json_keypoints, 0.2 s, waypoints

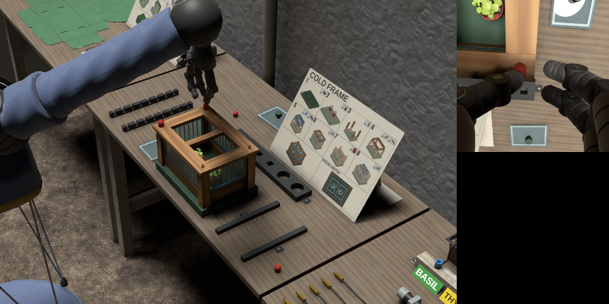R 713 -139 1000, 0 0 -100, -1 100 0, 21, tips 0 -22 177, 15 21 179, -15 21 178. Base. Camera -245 -1785 2237, 43 67 -61, 84 -54 -1
{"arm": {"points": [713.7, -138.7, 1119.9, 713.5, -159.3, 999.9, 713.2, -118.6, 999.9], "thumb": [0.0, -22.3, 177.1], "index": [15.2, 20.8, 178.8], "middle": [-15.2, 21.0, 178.3]}, "base": [0.0, 0.0, 0.000]}

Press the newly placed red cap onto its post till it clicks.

{"arm": {"points": [714.4, -132.3, 1115.3, 714.2, -152.8, 995.3, 713.9, -111.9, 995.3], "thumb": [0.0, -22.8, 177.0], "index": [15.2, 20.7, 178.8], "middle": [-15.2, 20.8, 178.2]}}
